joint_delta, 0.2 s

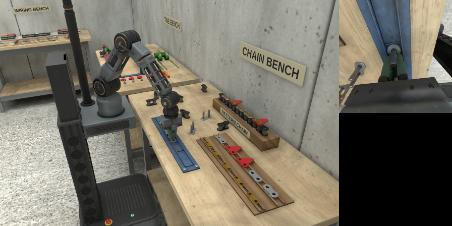R joints 52 30 114 0 36 -142, 316 -328 39, 0 0 -100, -100 0 0, 11. Torso joints 539. Base. Camera -36 -1404 770, 27 84 -47, 95 -32 -4

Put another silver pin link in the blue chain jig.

R500501501501499499515
